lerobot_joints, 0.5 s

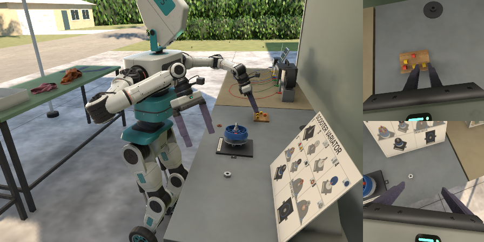R joints 72 73 -53 125 -105 98 62, 449 -353 189, 41 -11 -91, -27 -96 0, 126. L joints 74 63 -77 112 -120 80 63, 525 323 72, 41 10 -91, 22 -97 0, 28. Torso joints 368. Base. Camera 781 -1136 625, -43 81 -40, 89 45 -3
{"right_j1.pos": 72.1, "right_j2.pos": 73.3, "right_j3.pos": -52.7, "right_j4.pos": 125.2, "right_j5.pos": -105.4, "right_j6.pos": 98.2, "right_j7.pos": 61.5, "right_grip.pos": 98, "left_j1.pos": 73.5, "left_j2.pos": 62.8, "left_j3.pos": -77.0, "left_j4.pos": 112.0, "left_j5.pos": -119.8, "left_j6.pos": 79.5, "left_j7.pos": 62.9, "left_grip.pos": 22, "t1.pos": 368.4, "forward.pos": 0.0, "left.pos": 0.0, "turn_left.pos": 0.0}

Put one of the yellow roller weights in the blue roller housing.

{"right_j1.pos": 72.0, "right_j2.pos": 73.3, "right_j3.pos": -52.8, "right_j4.pos": 125.3, "right_j5.pos": -105.5, "right_j6.pos": 98.0, "right_j7.pos": 61.6, "right_grip.pos": 98, "left_j1.pos": 72.7, "left_j2.pos": 62.1, "left_j3.pos": -79.8, "left_j4.pos": 110.5, "left_j5.pos": -121.8, "left_j6.pos": 76.3, "left_j7.pos": 63.8, "left_grip.pos": 22, "t1.pos": 369.1, "forward.pos": 0.0, "left.pos": 0.0, "turn_left.pos": 0.0}
